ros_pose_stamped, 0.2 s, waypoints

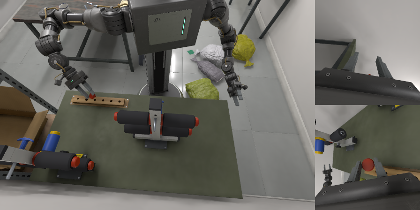R 299 -482 187, 60 41 -69, -2 -85 -52, 36. L 480 385 57, 95 -28 14, -16 -5 99, 52. Base. Camera 794 -220 884, -44 11 -89, 23 97 0
right_pose: {position: {x: 0.2993, y: -0.4822, z: 0.1870}, orientation: {x: -0.913, y: 0.094, z: -0.302, w: 0.256}}
right_gripper: {position: 0.0362}
left_pose: {position: {x: 0.4796, y: 0.3846, z: 0.0569}, orientation: {x: 0.543, y: 0.368, z: 0.481, w: 0.582}}
left_gripper: {position: 0.0521}
base: {forward: 0.0000, left: 0.0000, turn_left: 0.000}

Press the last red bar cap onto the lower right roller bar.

right_pose: {position: {x: 0.3373, y: -0.4670, z: 0.2144}, orientation: {x: -0.885, y: 0.206, z: -0.273, w: 0.317}}
right_gripper: {position: 0.0266}
left_pose: {position: {x: 0.4798, y: 0.3846, z: 0.0566}, orientation: {x: 0.543, y: 0.368, z: 0.481, w: 0.582}}
